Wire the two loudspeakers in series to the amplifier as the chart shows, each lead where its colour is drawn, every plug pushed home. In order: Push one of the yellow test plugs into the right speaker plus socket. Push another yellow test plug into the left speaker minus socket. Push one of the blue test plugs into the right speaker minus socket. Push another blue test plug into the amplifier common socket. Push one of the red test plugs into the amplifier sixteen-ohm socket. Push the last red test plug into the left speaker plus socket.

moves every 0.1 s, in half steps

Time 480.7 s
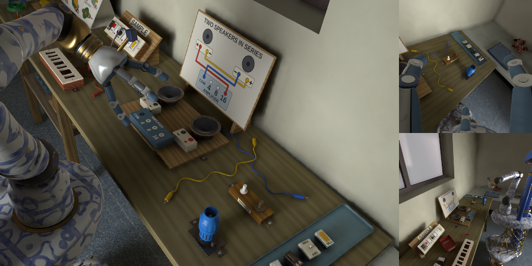C540 R485615420578558477460517410142t500418647i571541647m429541647e427571354

hold
R500500500500502500500t500506500i495497500m505497500
R501500502502504499500t500512500i490494500m510494500
R500502504506510500500t500511500i490494500m510494500
R499504507511516500500t500509499i491495499m509495499
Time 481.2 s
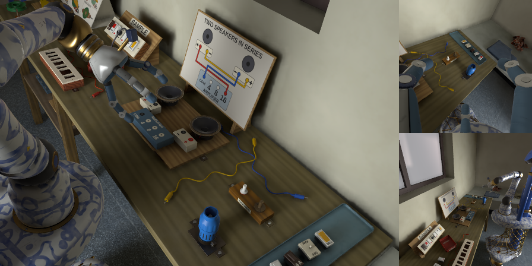C540 R485615420577559475456520413123t500430647i560535647m440535647e426571356

R500506511514524498500t500506500i491495500m509495500
R501506513516530498500t500505500i490495500m510495500
R502508514517532495500t500506500i490494500m510494500
R502510514517534495500t500507500i490494500m510494500
R504512516517534495500t500508500i490494500m510494500
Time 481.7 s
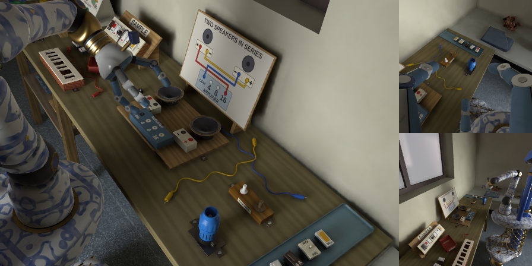C540 R485617424570561463435534432093t500441647i545526647m455526647e424566367

R504512516517534495500t500508500i490494500m510494500
R506514515517536495500t500508500i490494500m510494500
R506514515517536493500t500508500i490494500m510494500
R509516516517536493500t500508500i489494500m511494500
R508518514516534491500t500511500i489494500m511494500
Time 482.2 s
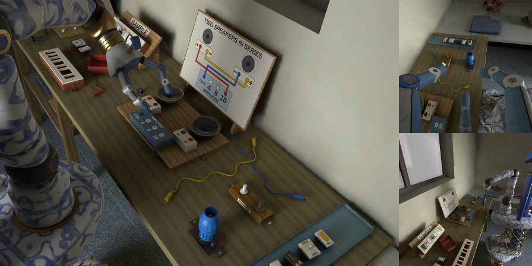C540 R486621427560564451420546462061t500454647i530517647m470517647e423562382

R510520513514536492500t500512500i489494500m511494500
R510520513514536492500t500512500i489494500m511494500
R512522513514536492500t500512500i495497500m505497500
R511524511513536490500t500513500i495497500m505497500
R511526511513536490500t500513500
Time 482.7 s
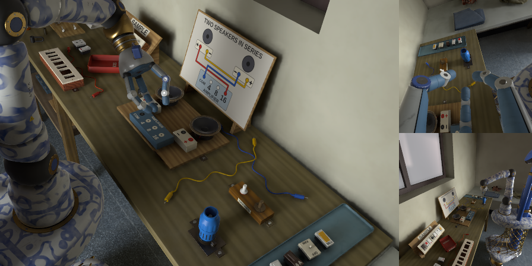C540 R488627430547566441417556496030t500474647i519511647m481511647e425561397

R513528510511536491500t500503498i493496497m507496497
R514528507511536489500t500509495i485491492m515491492
R515530509511536489500t500503500i497498499m503498499
R512532508511536489500t500508498i495497497m505497497
R513534505509536490500t500511496i491495494m509495494
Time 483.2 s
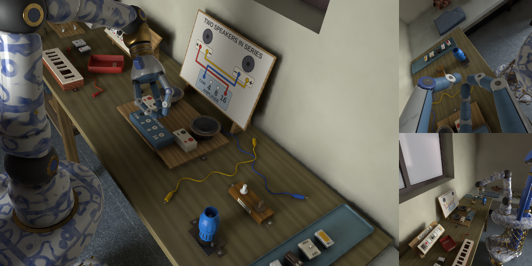C540 R491635432532568434427562528007t500485644i508505642m492505642e428563410

R512536504508538488500t500497502i508504503m492504503
R512536504506538489500t500493504
R513538501506536489500
R513542501506536489500i504503502m496503502
R513542499506538489500
